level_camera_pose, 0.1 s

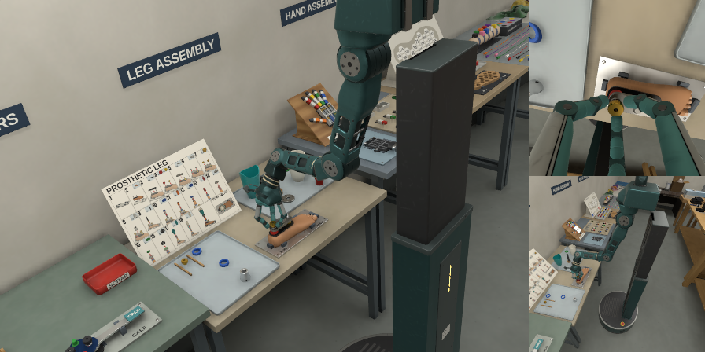R -109 1016 1427, 0 100 0, 88 0 47, 26, tips 0 -23 152, 18 10 152, -18 11 152. Base. Camera 1119, -7 50 86, 99 14 0
R473754607500600500588500547026t500500500i500500500m500500500 B500500500

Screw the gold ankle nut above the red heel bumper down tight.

R473754607500600500588500547031t500499500i503502500m498501500
